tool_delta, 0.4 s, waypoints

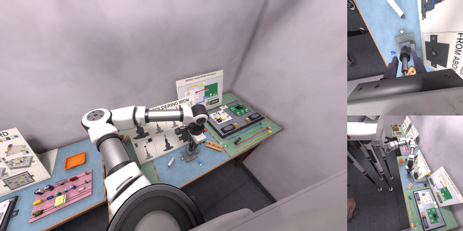R 100 550 327, -1 100 0, -42 0 91, 38. Base. Camera 685, 0 71 70, 100 0 0

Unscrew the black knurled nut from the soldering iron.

R500500501500500613500 B500500500
